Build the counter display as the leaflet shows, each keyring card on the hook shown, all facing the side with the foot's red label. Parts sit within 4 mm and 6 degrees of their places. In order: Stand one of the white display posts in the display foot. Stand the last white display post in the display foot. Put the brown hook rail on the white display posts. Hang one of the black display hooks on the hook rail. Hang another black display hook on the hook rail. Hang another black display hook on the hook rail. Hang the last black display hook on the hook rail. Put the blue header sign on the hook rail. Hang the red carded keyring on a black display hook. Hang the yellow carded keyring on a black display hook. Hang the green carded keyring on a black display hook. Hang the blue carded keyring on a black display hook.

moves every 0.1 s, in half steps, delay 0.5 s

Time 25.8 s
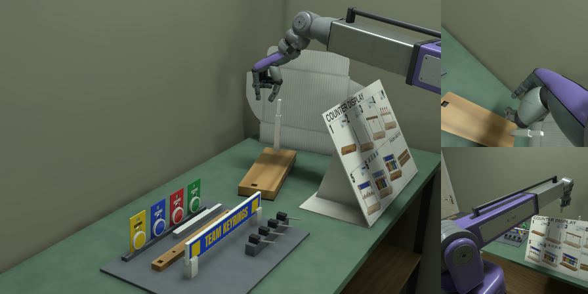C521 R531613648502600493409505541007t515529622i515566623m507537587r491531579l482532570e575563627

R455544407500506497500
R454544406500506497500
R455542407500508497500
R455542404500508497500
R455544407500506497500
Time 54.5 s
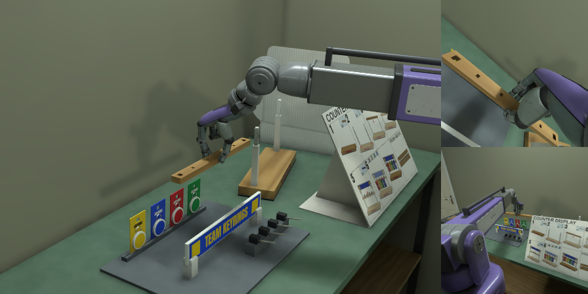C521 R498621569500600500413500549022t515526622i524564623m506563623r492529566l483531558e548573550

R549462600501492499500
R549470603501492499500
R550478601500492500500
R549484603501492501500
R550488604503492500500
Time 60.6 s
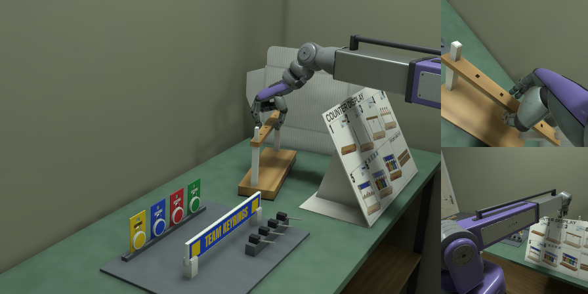C521 R535631647500600500404500528037t515520622i524572623m506573623r492530572l482531563e580581624

Rr500500501l500500503
hold
R503494500t500503500i500498500m500498500
R503478500t500506500i500495500m500495500
R501458499i500495500m500495500
R500436486500506500500t500502500i500499500m500499500
R498426469500514500500t500506498i500497499m500497499r500499497l500500499
R495432446501526501500t500501500i500498500m500498500r500500499l500500501
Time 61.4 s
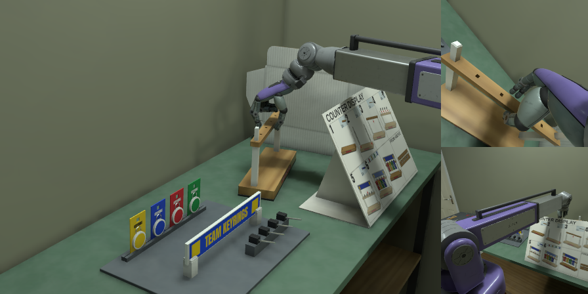C521 R535631647500600500404500528037t515521622i524573623m506573623r491532578l482532570e580580624

R493448429503534500500t500503499i500498500m500498499l500500501
R492466419501538499500t501506499i500497500m500497499r500499497l501500498
R490476418501540499500t500499500i500499500m500500501r500499500l500501501
R492488416501540499500t500498501i500501500m500501501r500500501
R492492416501540499500
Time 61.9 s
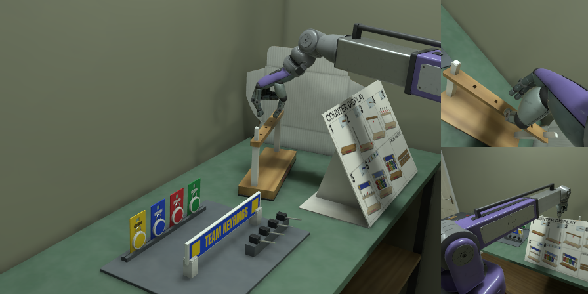C521 R535620644500600500405500533027t515527622i524569623m506569623r491531578l482532570e579571620

R492496416501540499500i500501500
R490500418501540499500
R490506418501540499500r500500499
R490510418499540499500
R492514419499540499500
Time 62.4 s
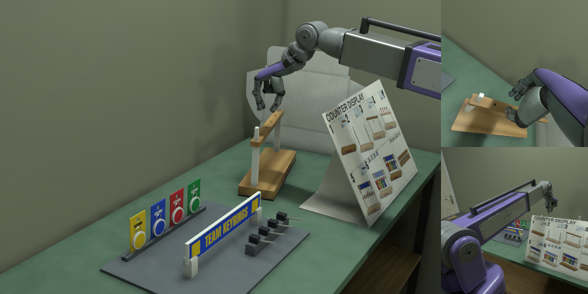C521 R532612623501600502424499565023t515529622i524567623m506567623r491531578l482532570e575564589

R492516419500540497500
R490520418500540497500
R490522418500540497500
R492526419500540497500
R492526419499540499500
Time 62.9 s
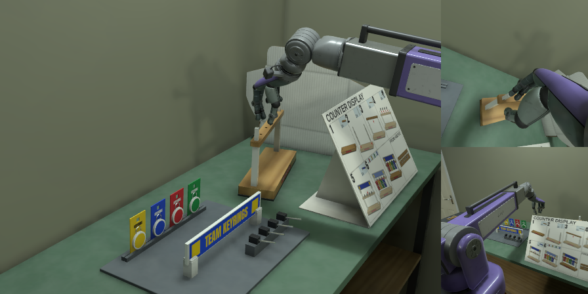C521 R530613604503600502448499585024t515528622i524567623m506567623r491531578l482533570e568565569

R492528419499540499500
R492530419497540497500
R492530419497538497500
R490530418497540497500
R490532418497540497500
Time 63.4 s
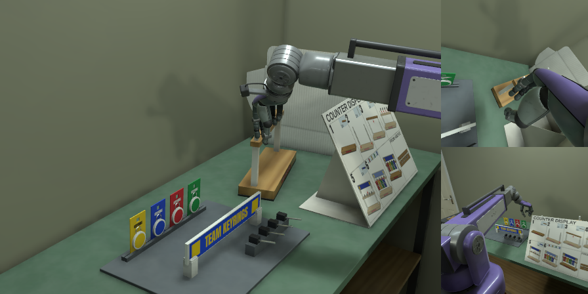C521 R527618583505600502481499598024t515528622i524567623m506567623r491532578l482533570e558570548

R490534421497540497500
R493542421497540497500
R492552422496538499500
R493564432496534499500
R494574448496526499500
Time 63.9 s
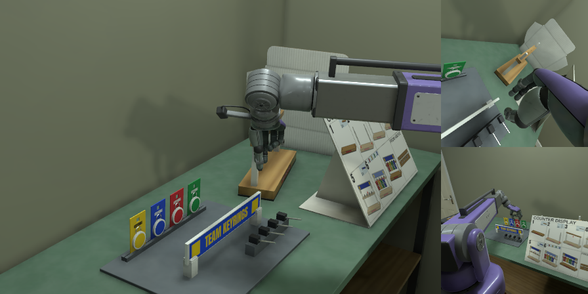C521 R524626562506600500517499599024t515528622i524567623m506567623r491532578l482533570e546576531

R498564472496516499500
R500548489
R501524499
hold
hold
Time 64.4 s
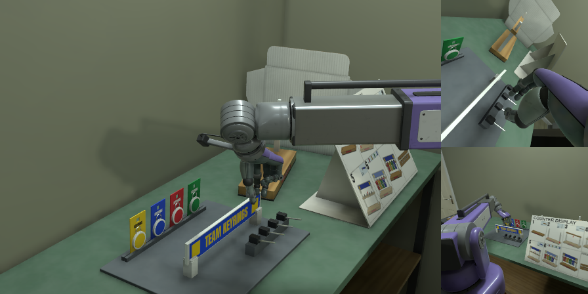C521 R522638542506600498548499588024t515528622i524567623m506567623r491532578l482533570e534586517

hold
hold
R504514499
R506528497
R504538499
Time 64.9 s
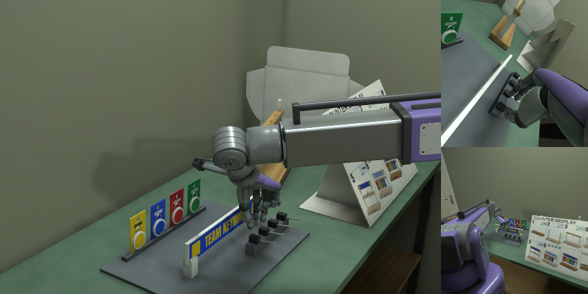C521 R521648538507600496554500584024t515528622i524567623m506567623r491532578l482533570e531595515

R503538500
R503532500
R503524500
R501510501
R501502501
hold
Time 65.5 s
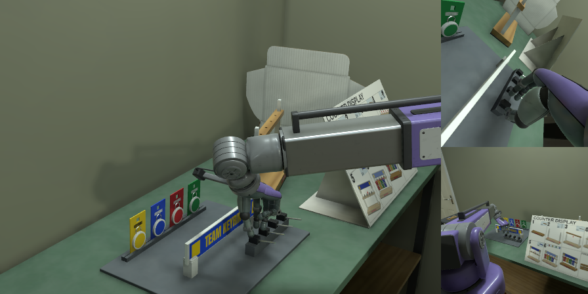C521 R521654537507600495554500584024t515528622i524567623m506567623r491532578l482533570e531599515

hold
Rt500504500i500498500m500496500
Rt500506500i500496500m500494500
hold
Rt500505500i500496500m500494500
Rt500499500i500496500m500494500
Ri500496500m500494500
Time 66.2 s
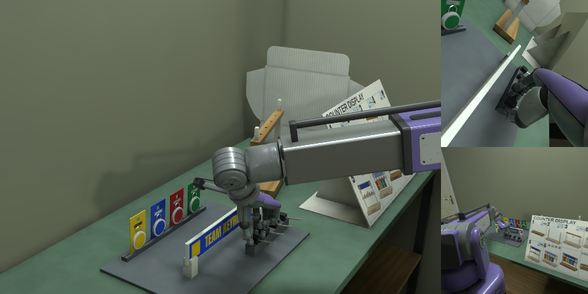C521 R521659537507600495554500584024t515528622i524567623m506567623r491532578l482533570e531604515

Rt500499499i500496499m500500499
Ri500498500
Rt500506498m500495498l501500500
Rt501511497i499496499m500492498r500499496l501499497
Rl502499496
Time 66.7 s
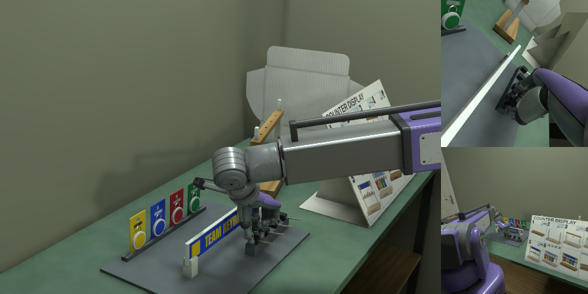C521 R521659537507600495554500584013t515533623i524562623m506560624r491532578l482533570e531604515

Rr500499496
Rm499493497r500499496l502500496
Rr500499496l501499496
Rr500499496l501499496
R501496501r500499496l501499496
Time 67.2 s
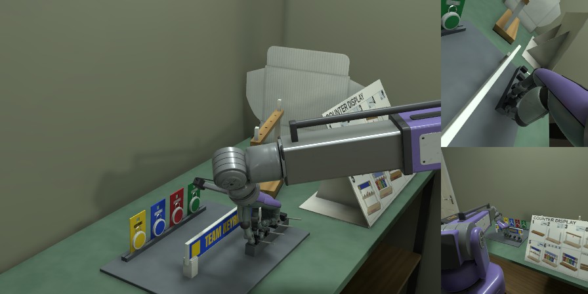C521 R522659538507600495554500584010t515534622i524560622m507558624r491531577l482532569e531604515

R503480500r500499496l501500496
R503460500r500499496
R503452500r500499496l500500498
R501458501r500500496l500500498
R501476501
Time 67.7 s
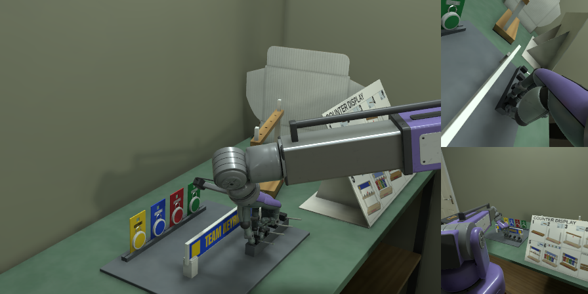C521 R522659538507600495554500584010t515534622i524560622m507558624r492530572l483531563e531604515

hold
Rt500509497r500500497
hold
hold
R503478506
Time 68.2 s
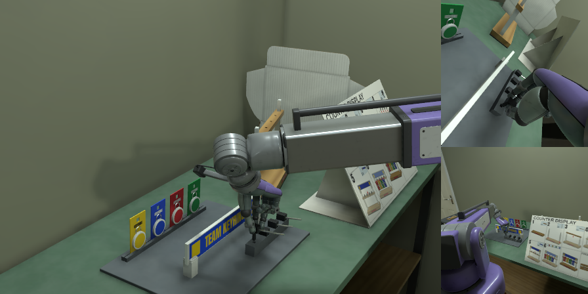C521 R521651537507600495554500584010t516534622i524560622m507558623r492528567l483530558e531597514

R504458516500498500500
R505438540500496500500
R506426561500492500500
R510424579499492501500
R510426588499490501500
R510428594500490500500
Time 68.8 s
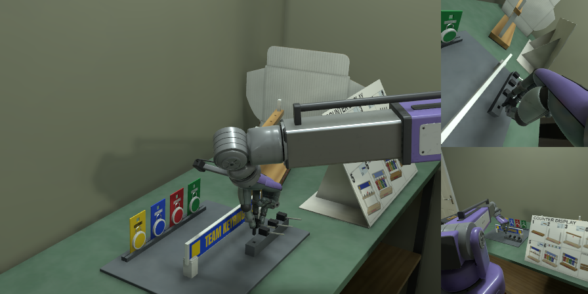C521 R522647538507600495554500584010t515534622i524560622m507558623r492528565l483531556e531595515

R510432596500490500500
R511436598500490500500
R512438599500490500500
R511442601500488500500
R511446603500488500500
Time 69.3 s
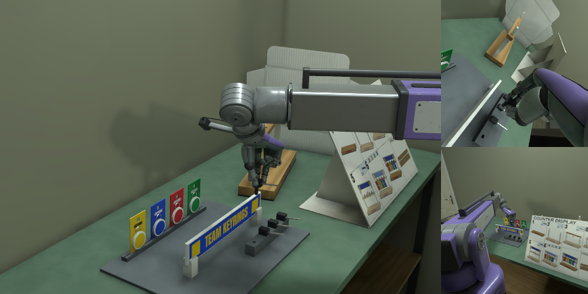C521 R523630556507600495548501588010t515534622i524560622m507558623r492528565l483531556e534580528

R512450605500488500500
R511456606501488501500
R512464611500488503500
R512474611499488501500
R512488613500488500500t499508497i500497499m499492496
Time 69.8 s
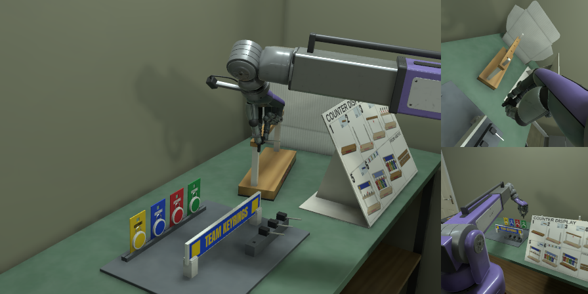C521 R525614581508599494539502592010t515534622i524560622m507558623r492528565l483531556e538566548

R511506612500488500500
R510534594501490501500
R509556569501492501500
R505558537
R504544513
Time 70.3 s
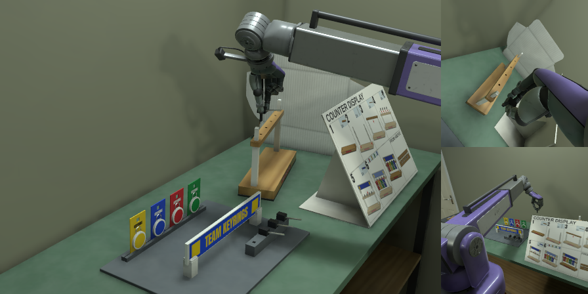C521 R528605608508599493530504595010t515534622i524560622m507558623r492528565l483531556e542557572

R503524500
hold
hold
hold
R503508500
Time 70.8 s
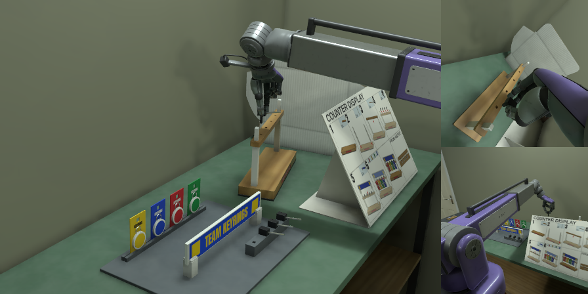C521 R529616627509599494523504597010t515533622i524559622m506557623r492528565l483531556e544566589

R503518500
R504520499
R504514499
R503510500
R501508501
R503506500
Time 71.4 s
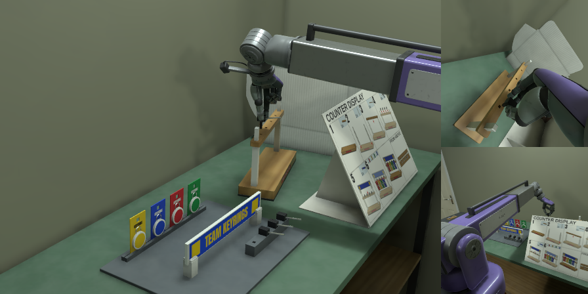C521 R529618627509599494523504597010t515533622i524559622m506557623r492528565l483531556e544568589

hold
R503498500
hold
hold
R503508500
